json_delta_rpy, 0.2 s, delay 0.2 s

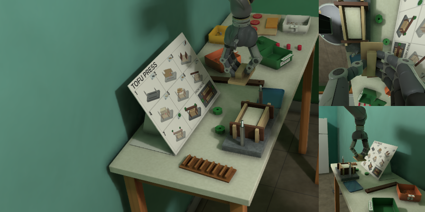R 587 -106 191, 3 0 -100, 100 9 3, 20, tips 0 -24 175, 30 19 178, 0 19 178, -30 20 177. Base. Camera -20 1197 1015, 51 -66 -55, -83 -54 -12

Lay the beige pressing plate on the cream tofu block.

{"arm": {"position": {"x": -27.9, "y": 35.1, "z": -13.5}, "rotation": {"roll": 0.4, "pitch": 0.0, "yaw": 0.9}, "grip": 0.03}}
